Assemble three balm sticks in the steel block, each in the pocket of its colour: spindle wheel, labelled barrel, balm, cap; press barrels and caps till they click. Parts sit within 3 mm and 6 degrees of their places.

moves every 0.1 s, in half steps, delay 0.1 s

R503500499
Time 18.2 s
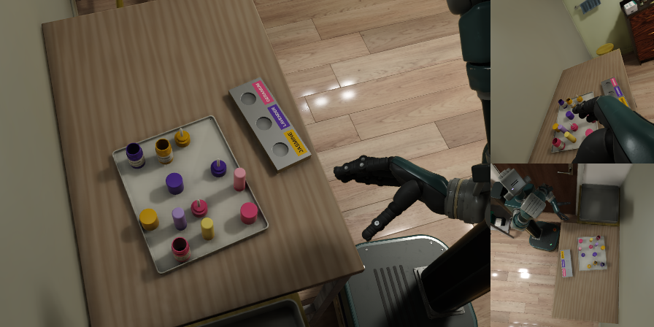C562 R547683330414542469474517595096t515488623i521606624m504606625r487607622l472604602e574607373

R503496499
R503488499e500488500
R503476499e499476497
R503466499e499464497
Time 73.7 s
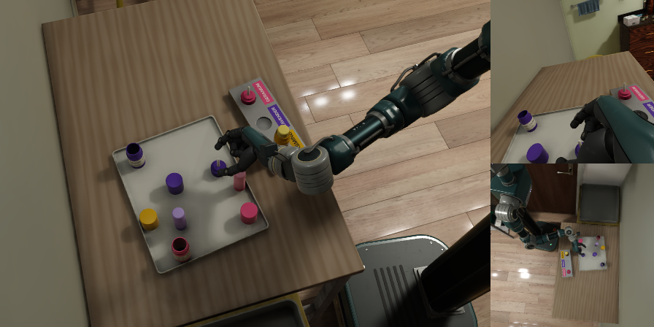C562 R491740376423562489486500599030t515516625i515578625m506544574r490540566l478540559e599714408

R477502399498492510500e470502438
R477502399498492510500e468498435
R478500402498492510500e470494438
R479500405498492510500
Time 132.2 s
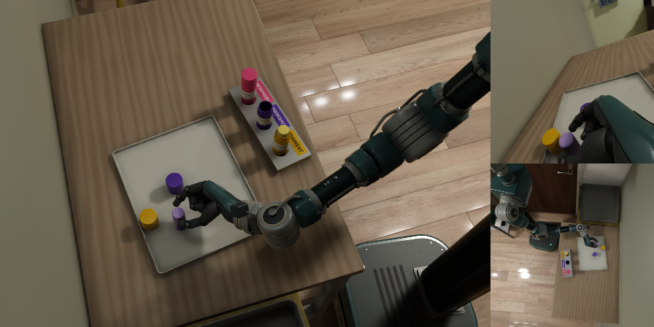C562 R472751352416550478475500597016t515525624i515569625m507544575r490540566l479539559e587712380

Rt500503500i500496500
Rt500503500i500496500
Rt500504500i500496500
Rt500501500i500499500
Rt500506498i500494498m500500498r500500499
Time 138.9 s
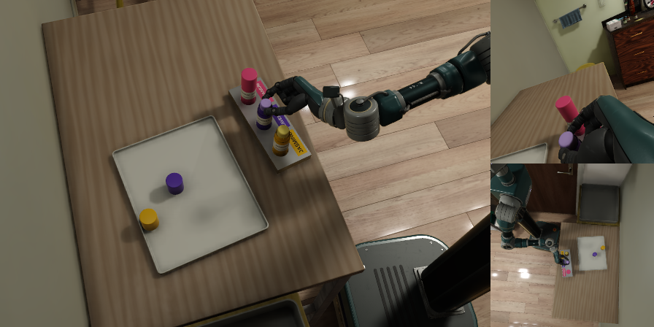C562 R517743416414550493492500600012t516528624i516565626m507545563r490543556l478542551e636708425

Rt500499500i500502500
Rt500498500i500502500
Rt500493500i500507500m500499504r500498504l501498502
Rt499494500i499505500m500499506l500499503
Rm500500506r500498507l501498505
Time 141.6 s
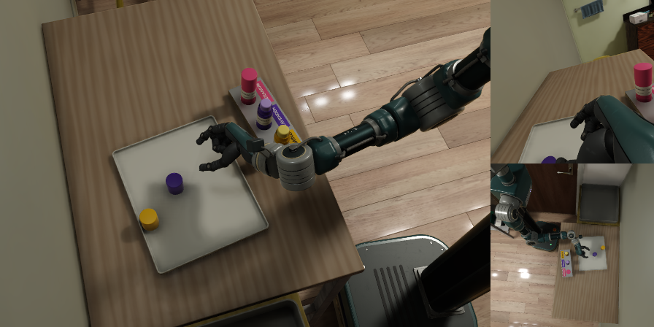C562 R481741380418557488485500599030t515516624i515578626m506544574r490540566l479540559e598715399

R487502484
hold
hold
hold
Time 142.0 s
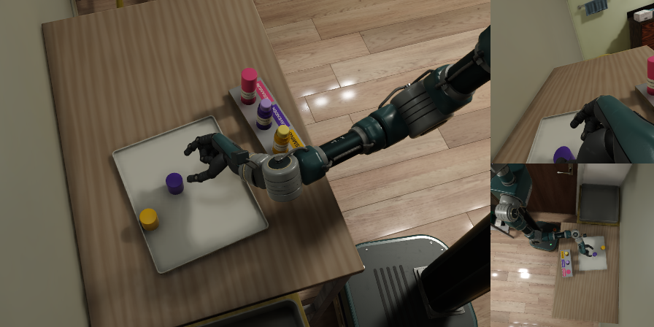C562 R476742376419557487484500599030t515516624i515578626m506544574r490540566l479540559e593714395

hold
R493510497
R481522494
R469534491
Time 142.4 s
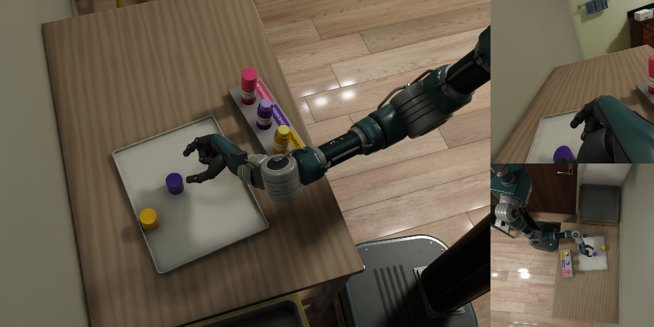C562 R475744376419558487484500599030t515516624i515578626m506544574r490540566l479540559e592714395

R465542490
R473546493
R483546495
R493540497
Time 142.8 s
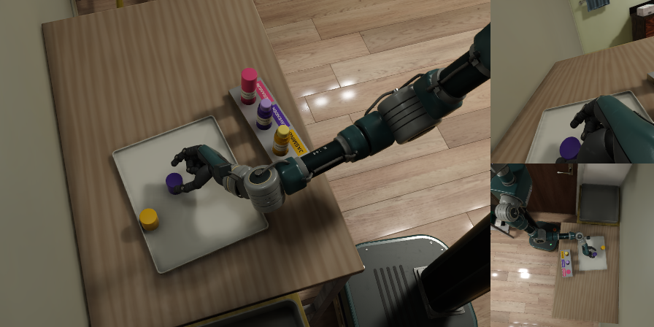C562 R468754374419557487484500599030t515516624i515578626m506544574r490540566l479540559e585712390

R498528499
R503514499
hold
R503500499
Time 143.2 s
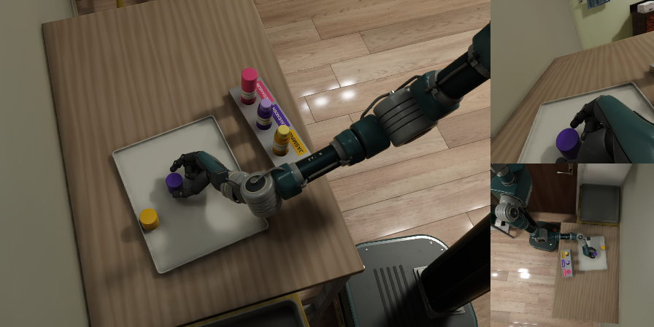C562 R467759374419557487484500599030t515516624i515578626m506544574r490540566l479540559e583711388

hold
Rt500504500i500497500
Rt500507500i500494500
hold
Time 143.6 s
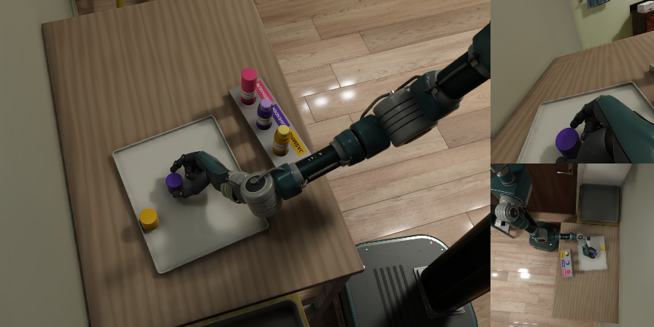C562 R467759374419557487484500599025t515519624i515576626m506544574r490540566l479540559e583711388

Rt500505500i500494500
Rt500504500i500494500
Rt500501500i500497500
Rt500504499i501495499
Rt500507498i501492498m500500497r500500497l500500497
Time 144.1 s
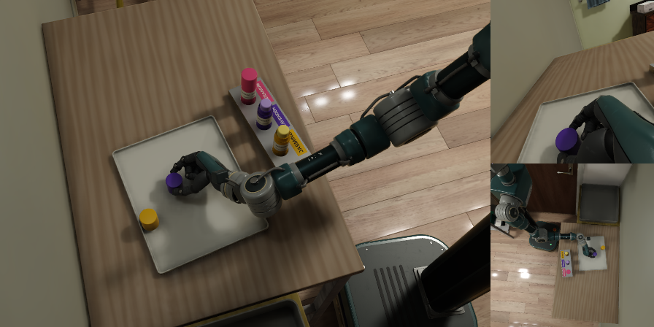C562 R467759374419557487484500599020t515522625i515572626m506543574r490540566l479540559e583711388

R503494499i501493498
R503476499t501509499i501492499m500500497r500500497
R507456503m500500497r500500497l500500498e508504518
R519434512t501508499m500500497l500501498
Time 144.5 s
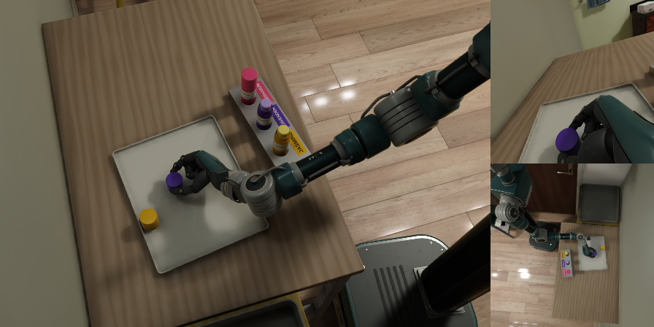C562 R467757374419558487484500599019t515523624i515570625m506544571r490540563l479540556e583711388

R535420525500502500500m500500497r500500497l500501498
R552422541500506500500e546514547
R567438552500508500500i500492498m500500497r500501498l500501498e548510561
R575454559502508501500e558506563
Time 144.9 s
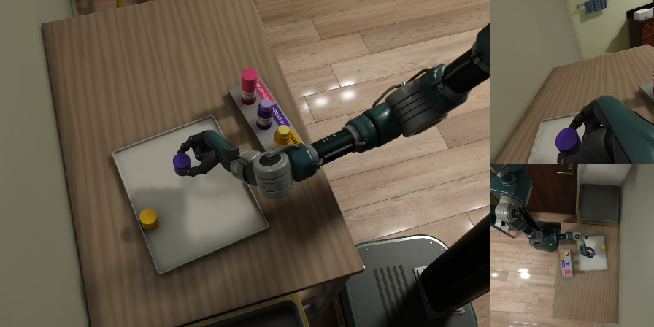C562 R474742380419558488486500599019t515523625i515571626m506544567r490540560l478541554e591714397

R578466563502508501500e565504557
R581474566500508500500m500501499r499501499e571502553
R583480567500508500500e573496554
R584482565500508500500e574490552
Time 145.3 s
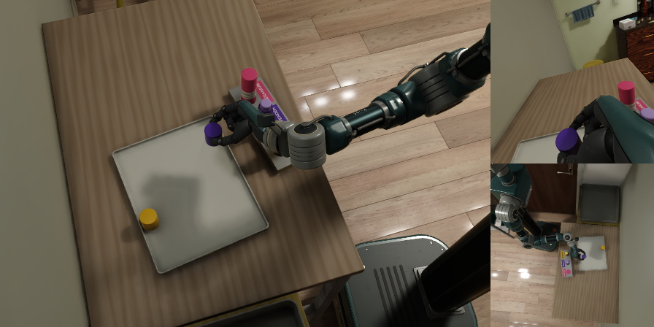C562 R493733396419558494492500600019t515523625i514570625m506544565r490542558l478541553e610715412

R582482564501508503500e574486550
R578482563501508503500e573482548
R572484560500508500500e569478543
R555496544500508500500e552480532
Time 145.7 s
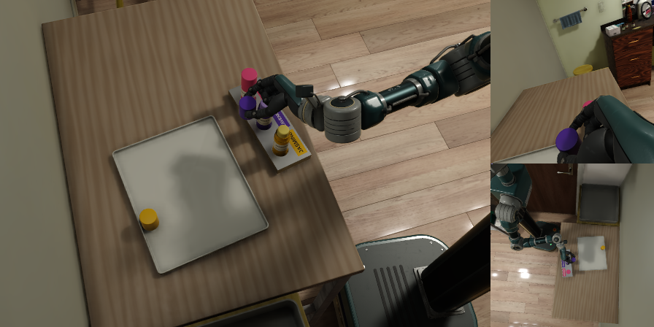C562 R509730409418557498497500600019t515523625i514570625m506545564r490542558l478542553e622712421

R536508528
R517508511
hold
hold
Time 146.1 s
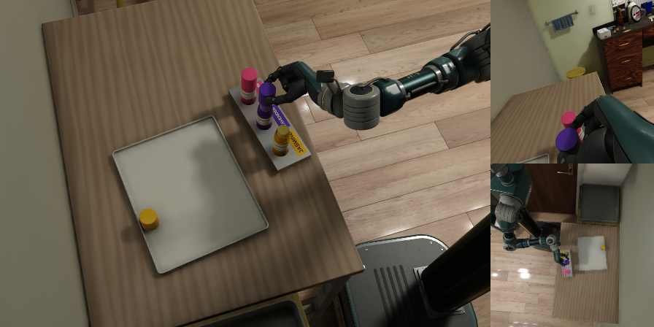C562 R517730416418557501501500600019t515523625i514570625m506545564r490542558l478542553e631709425

hold
hold
R501506498
R502512496
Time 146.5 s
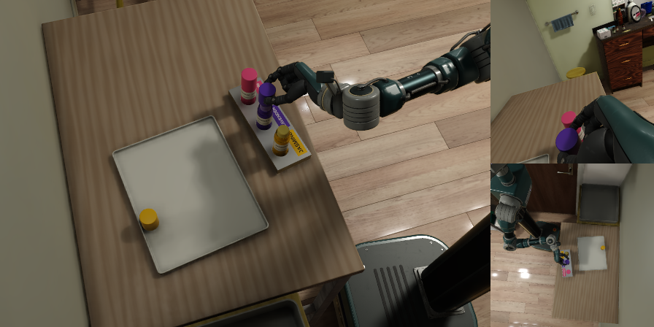C562 R517730416418557501501500600019t515523625i514570625m506545564r490542558l478542553e631709425

R502516496
R503518499
R503516499
R501514498
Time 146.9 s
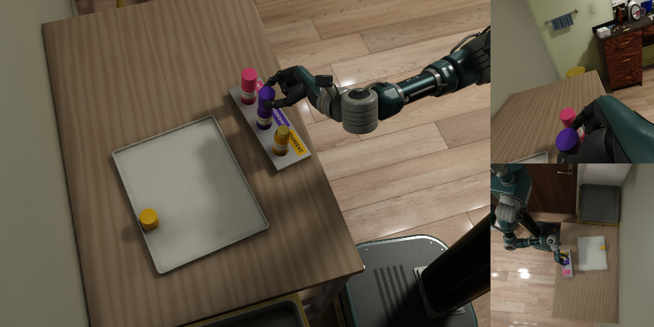C562 R517734416418557501501500600019t515523625i514570625m506545564r489542558l478542553e631709424

R501512498
R501510498
R503512497t499508498
R503512497
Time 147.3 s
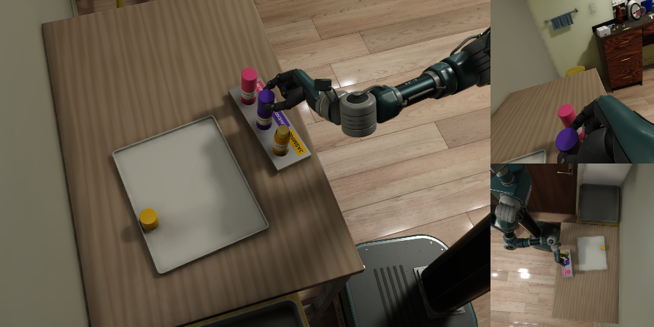C562 R517736416418557501501500600019t515523625i514570625m506545564r490542558l478542553e632709424

R501514498
R501514498
R501508498
hold
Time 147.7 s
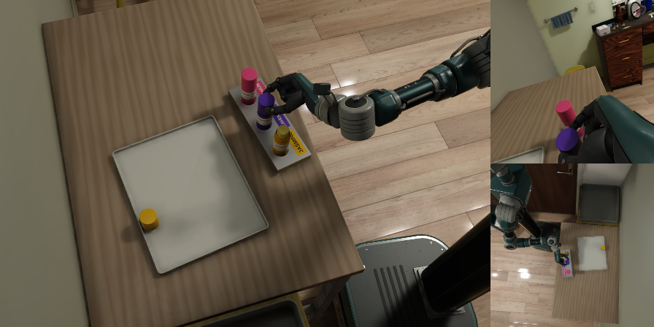C562 R517740416418557501501500600019t514523624i514570625m506545564r490542558l478542553e632710423

hold
Rt501506499i501494499
Rt500502500i500498500
Rt500499500i500501500
Rt500499500i500501500
Rt500498500i500502500
Rt500498500i500502500
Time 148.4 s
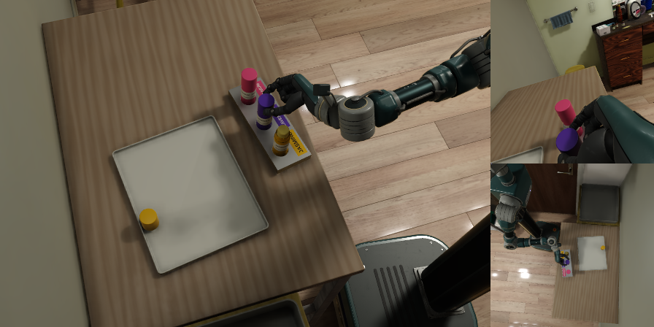C562 R517740416418557501501500600022t514521624i514572626m506545564r490542558l478542553e632710423

Rt500496500i500504500m500500502r500500501l500499501
Rm500499505r500499504l500498504
Rm500500506r500499504l500499503
Rt501499500m500500506r500500504l500500503
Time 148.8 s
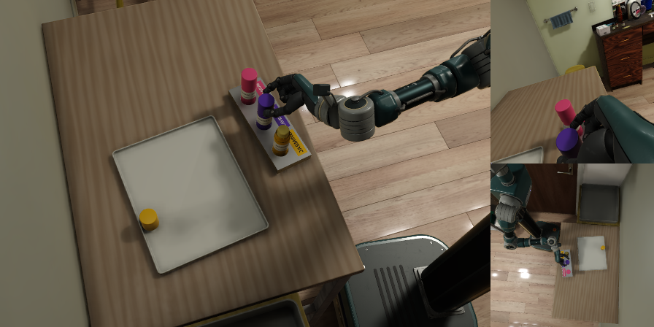C562 R517740416418557501501500600027t514518624i514576626m506544568r490541560l478540555e632710423

R503498499m500500505r500501503l501500502
R503490499i501500500r500500502e497496512
R501480498r500500502l501500502
R501476498
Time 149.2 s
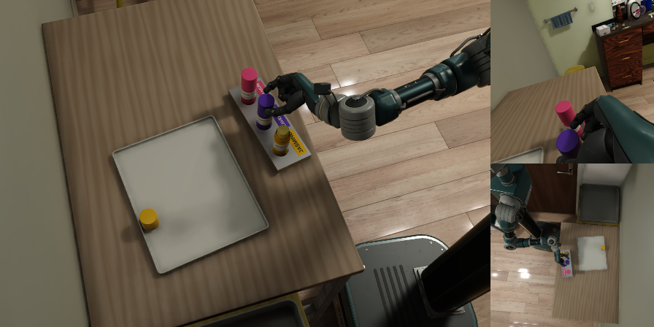C562 R517739416418557501501500600028t515518624i515577626m506544574r490541564l478540558e632710423

R501476498r500499501l500500501
Rr500499501l500499501
hold
R501498498
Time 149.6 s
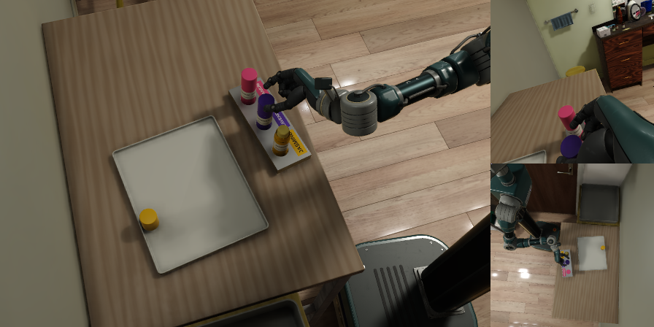C562 R517735416418557501501500600028t515518624i515576626m506544574r490540566l478539560e631709424

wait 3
Rt500506500i500494500
Rt500511500i500488500
Rt500512500i500487500
Rt500510500i500493500
Rt500504500i500495500
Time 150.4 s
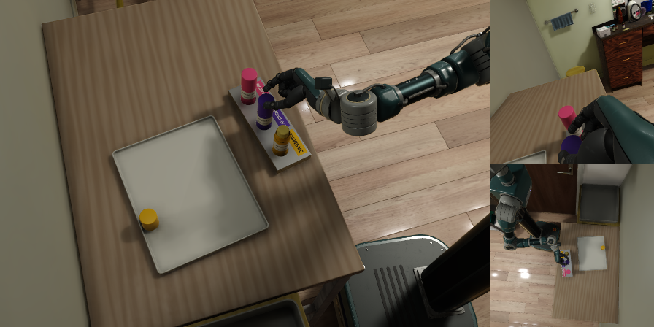C562 R517735416418557501501500600013t515527624i515566626m506544574r490540566l478539560e631709424

Rt500503500
Rt500504499i501492498
Rt500502500i500499500
R503500499i500501500
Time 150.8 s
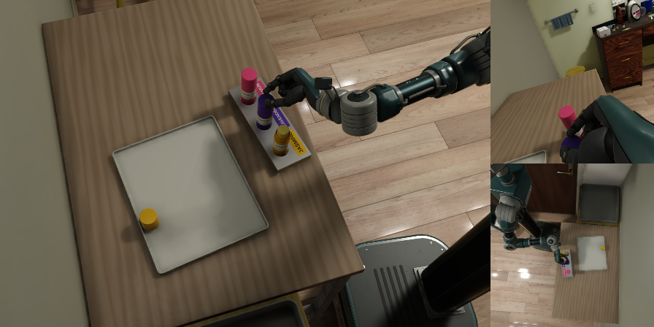C562 R517735416418557501501500600004t515533624i516560625m506544574r490540566l478539560e631709424

R503504499t500499500
R503508499
R503510497
R503514497
